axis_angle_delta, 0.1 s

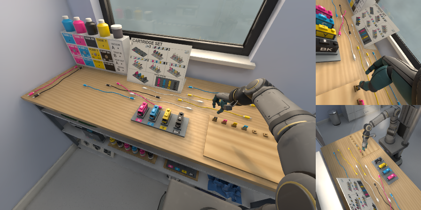R 478 71 126, 0 1 -100, 84 55 0, 13, tips 13 21 104, 13 57 105, 5 37 62. Base. Camera 15 188 553, 65 25 -72, 36 -93 0

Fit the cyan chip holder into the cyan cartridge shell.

position: 1.2 -7.9 -0.5; rotation: -0.01 -0.01 -1.00 18.5; gripper: 1.0; thumb: 0.0 0.5 -0.1; index: 0.0 -0.5 -0.1; middle: 0.0 0.0 0.0
